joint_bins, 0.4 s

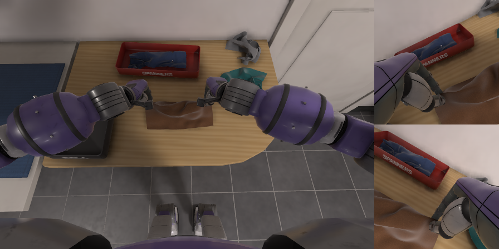R joints 45 39 -70 111 11 -64 76, 416 -67 101, 0 18 -98, 100 2 1, 0, tips 15 39 123, 16 54 125, 6 45 63, -10 43 56. L joints 38 48 -61 115 12 -60 73, 407 128 101, 1 -17 -98, -100 -2 -1, 0, tips 17 -40 124, 19 -54 125, 7 -45 63, -10 -43 55. Torso joints 516. Base. Head 0 66. Camera 90 0 638, 41 0 -91, 0 -100 0

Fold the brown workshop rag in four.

126 126 130 155 124 98 135 0 128 128 128 128 128 128 128 128 128 128 128 128 126 150 130 157 135 122 132 0 128 128 128 128 128 128 128 128 128 128 128 128 128 128 128 128 128 128
